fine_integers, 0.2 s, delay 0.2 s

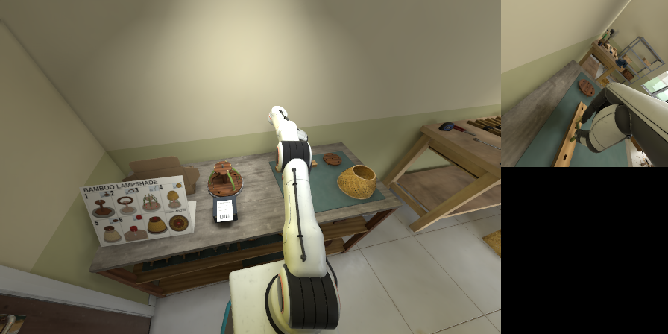R 780 -298 141, -9 -4 -99, 0 -100 4, 5, tips 22 47 176, 22 86 178, 9 62 106, -14 57 94, -30 55 84. Base. Camera 23 140 822, 69 -14 -71, -19 -98 0
78030,-29780,14101,30960,35,-1419,550,2157,4734,17647,2233,8615,17845,895,6212,10585,-1395,5689,9397,-3016,5505,8436,0,0,0

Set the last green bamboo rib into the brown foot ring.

77804,-29921,12355,30933,-10,-1303,547,2154,4730,17649,2225,8615,17845,828,6203,10603,-1405,5691,9341,-3026,5527,8377,-3,1,1
